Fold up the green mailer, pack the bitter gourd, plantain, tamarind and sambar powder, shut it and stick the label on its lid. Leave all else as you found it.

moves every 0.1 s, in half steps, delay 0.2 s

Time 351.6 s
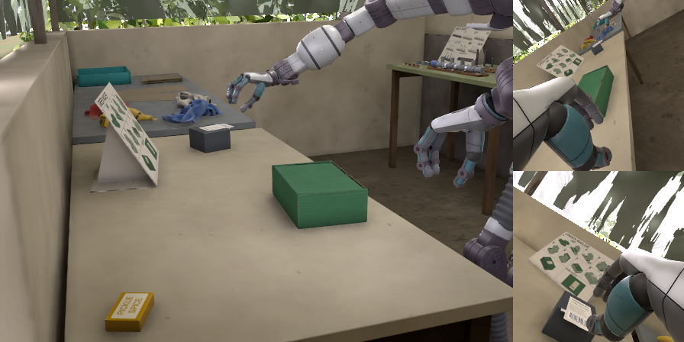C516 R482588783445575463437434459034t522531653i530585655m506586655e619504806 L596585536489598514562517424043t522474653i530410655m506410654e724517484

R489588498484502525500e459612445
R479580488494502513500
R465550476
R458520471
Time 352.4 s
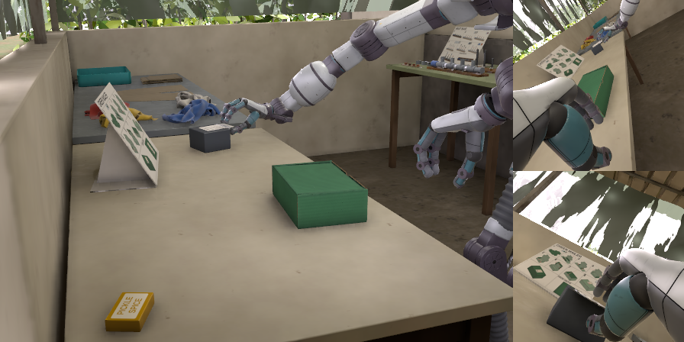C516 R472607778430555454454416470034t522531653i530585655m506586655e604533789 L596585536489598514562517423043t522474653i530410655m506410654e724517484

Rt500505500i500495500m500494500
R497500496i500495500
Rt500504500i500495500m500494500
Rt500504500i500495500m500494500
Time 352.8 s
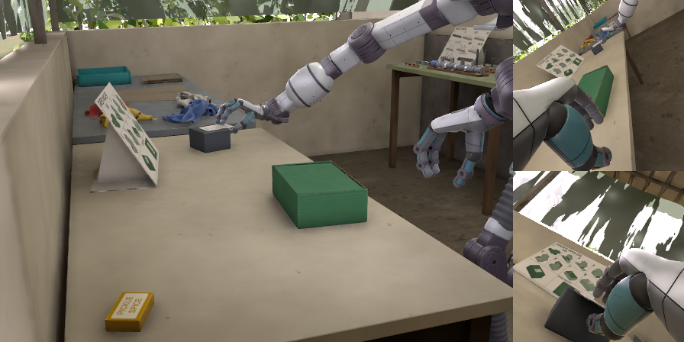C516 R469607776430555454454416470027t522534653i530582655m506581655e601534786 L596585536489598514562517423043t522474653i530410655m506410654e724517484

Ri500495500m500494500
Rt499504500i500495500m500494500
Rt499504500i500495500m500499499
Rt500504500i500495500
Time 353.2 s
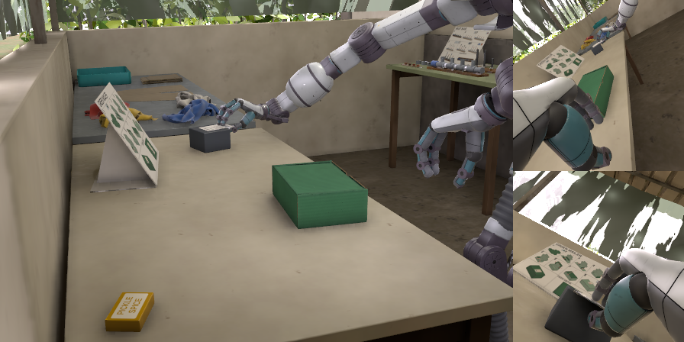C516 R469607776430555454454416470017t522539653i530576655m506575655e602534786 L596585536489598514562517423043t522474653i530410655m506410654e724517484

Rt500504500i500494500m500500499
Rt500504500i500499500
Rt500504500i500500499
R500504500t500504500
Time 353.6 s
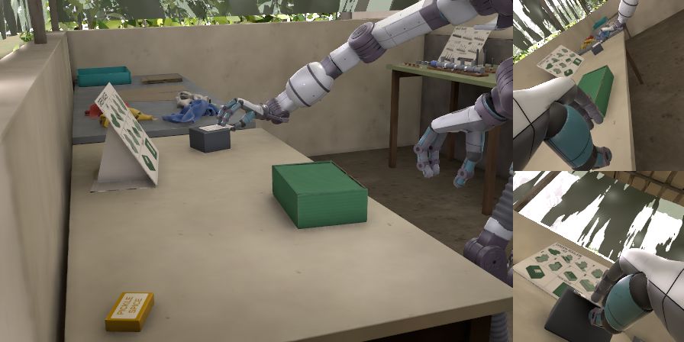C516 R469607776430554454454416471010t521543653i530573656m506575654e602534786 L596585536489598514562517424043t522474653i530410655m506410654e724517484

Rt500504500
Rt500504500
Rt500504500
Rt500502499i500496499m500498499
Rt500504498i500495498
